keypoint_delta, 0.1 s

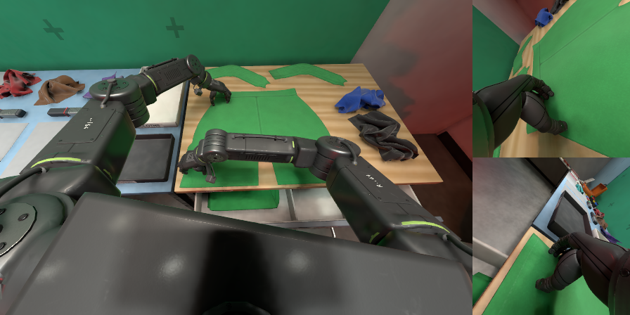R -150 525 217, 0 100 1, -99 -1 11, 54, tips 12 5 104, 18 70 105, 3 73 105, -10 71 102, -23 71 92. L -72 525 566, 0 100 1, -95 1 -31, 54, tips 13 -5 104, 18 -70 105, 3 -73 105, -10 -71 102, -23 -73 92. Base. Head 10 62. Camera 688, 0 88 47, 100 0 0

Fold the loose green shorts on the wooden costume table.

R504504500491499500511500498t500506500i500495500m500495500r500495500l500495500 L504502502517500505481500493t499494500i500505500m500505500r500505500l500504500 B500500500 E500500
